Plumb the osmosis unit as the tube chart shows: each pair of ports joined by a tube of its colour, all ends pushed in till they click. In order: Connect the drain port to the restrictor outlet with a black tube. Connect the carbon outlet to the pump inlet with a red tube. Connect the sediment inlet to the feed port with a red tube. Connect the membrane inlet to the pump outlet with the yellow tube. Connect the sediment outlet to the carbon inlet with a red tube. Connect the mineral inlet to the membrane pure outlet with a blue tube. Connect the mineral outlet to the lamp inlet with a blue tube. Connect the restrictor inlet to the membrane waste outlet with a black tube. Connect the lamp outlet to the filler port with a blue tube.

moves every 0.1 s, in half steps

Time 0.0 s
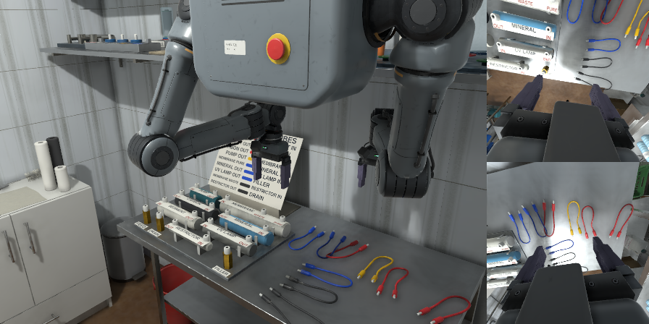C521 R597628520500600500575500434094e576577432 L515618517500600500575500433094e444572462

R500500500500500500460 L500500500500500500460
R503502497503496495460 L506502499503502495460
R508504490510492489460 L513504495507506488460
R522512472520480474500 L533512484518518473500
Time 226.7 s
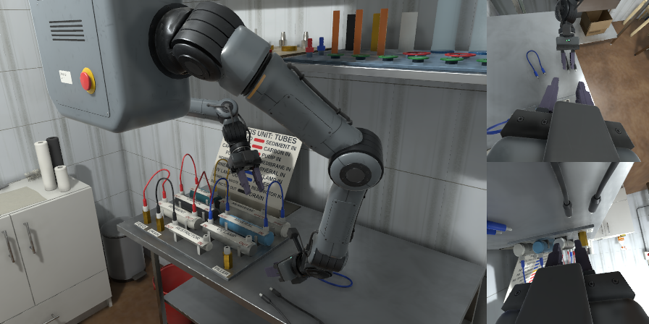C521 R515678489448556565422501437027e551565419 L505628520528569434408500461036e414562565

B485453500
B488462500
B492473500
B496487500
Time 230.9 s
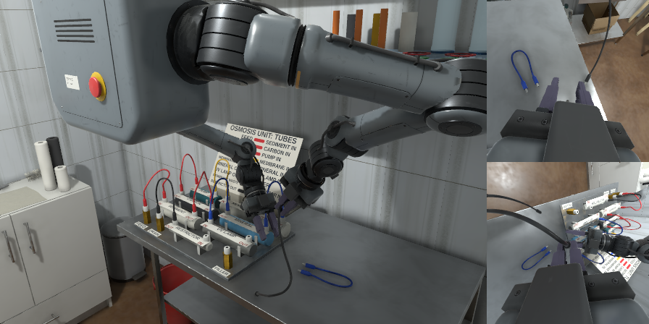C521 R520618479459582540447443562012e577529390 L514658504528569434408500461036e433568538

R506406490451560520500
R508406490453562518500
R506406490454562515500
R506406492454564513500
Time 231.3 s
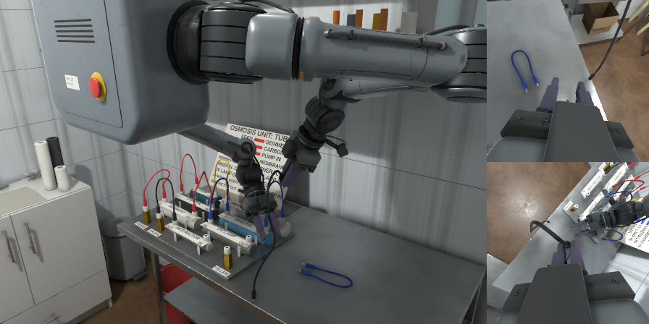C521 R521597476464589529490466593012e579518392 L514658504528569434408500461036e433568538

R506406492456566513500
R506410492461562510500e503444530 Le498500500
R504422491465554507500e499444531
R501446496476538504500e499464523
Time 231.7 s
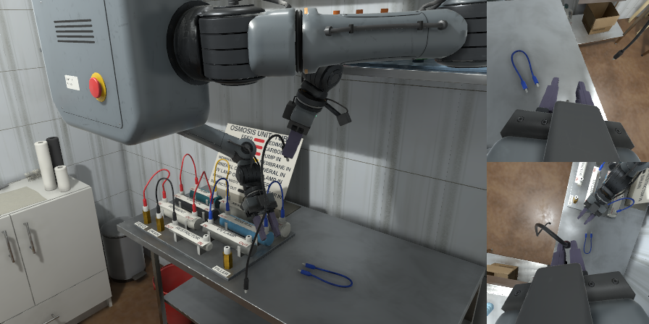C521 R523578474469594518536494593012e580506398 L514658504528569434408500461036e433569539

R500472498486520503500
R498490500
hold
hold
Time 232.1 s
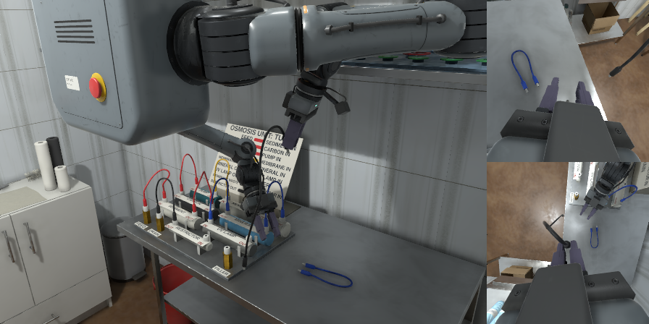C521 R523575474470594515544500590012e580504400 L514658504528569434408500461036e433569539

hold
hold
hold
hold
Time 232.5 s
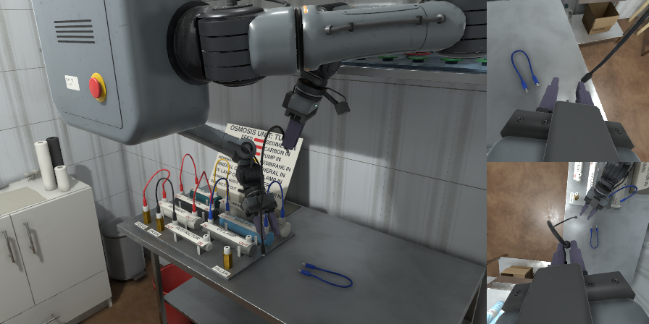C521 R523575474470594515544500590012e580504400 L514658504528569434408500461036e433569539

hold
hold
hold
hold
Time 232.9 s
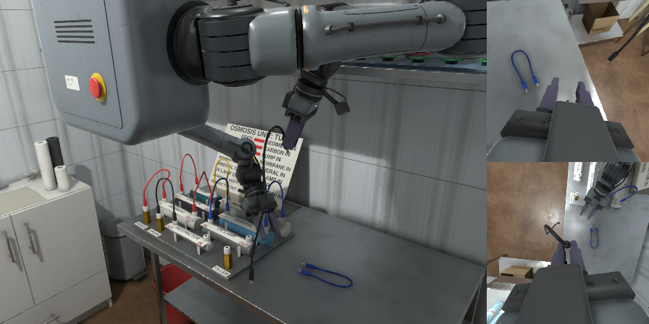C521 R523575474470594515544500590012e580504400 L514658504528569434408500461036e433569539

hold
hold
hold
hold
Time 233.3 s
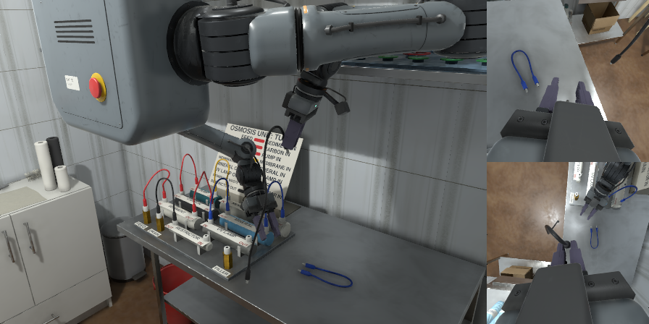C521 R523575474470594515544500590012e580504400 L514658504528569434408500461036e433569539

hold
hold
hold
hold
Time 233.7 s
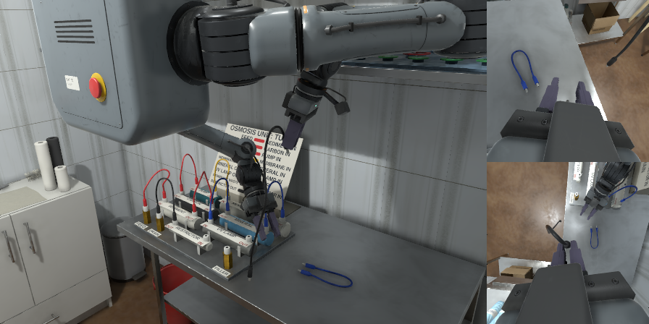C521 R523575474470594515544500590012e580504400 L514658504528569434408500461036e433569539

hold
hold
hold
hold
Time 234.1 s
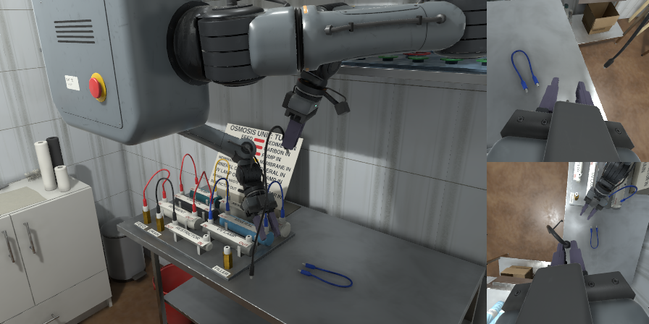C521 R523575474470594515544500590012e580504400 L514658504528569434408500461036e433569539

hold
hold
hold
hold
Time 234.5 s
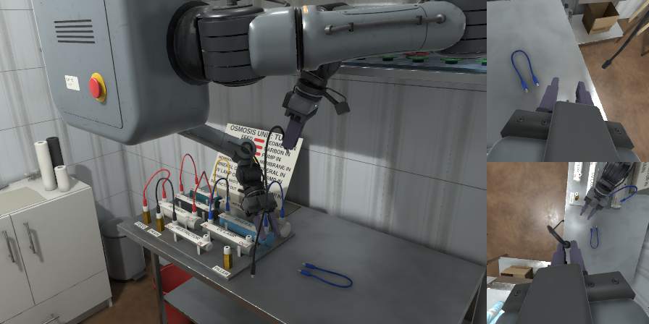C521 R523575474470594515544500590012e580504400 L514658504528569434408500461036e433569539

hold
hold
hold
hold
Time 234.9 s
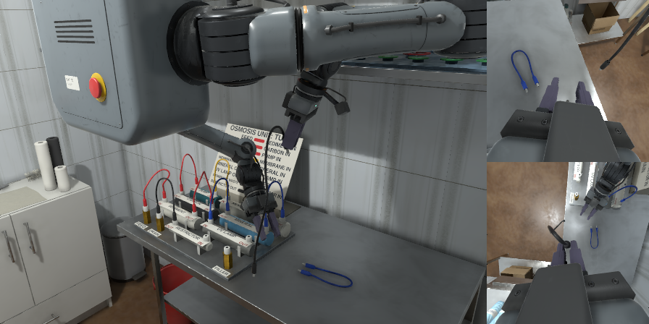C521 R523575474470594515544500590012e580504400 L514658504528569434408500461036e433569539

hold
hold
hold
hold
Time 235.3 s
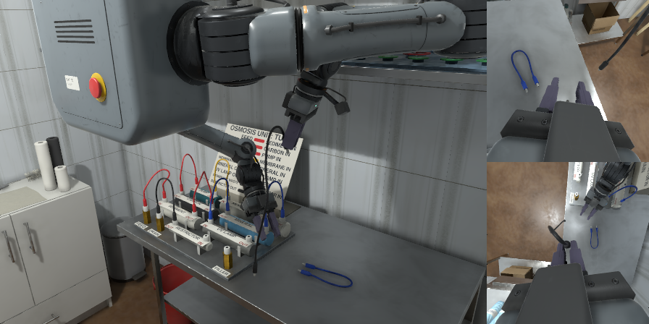C521 R523575474470594515544500590012e580504400 L514658504528569434408500461036e433569539

hold
hold
hold
hold
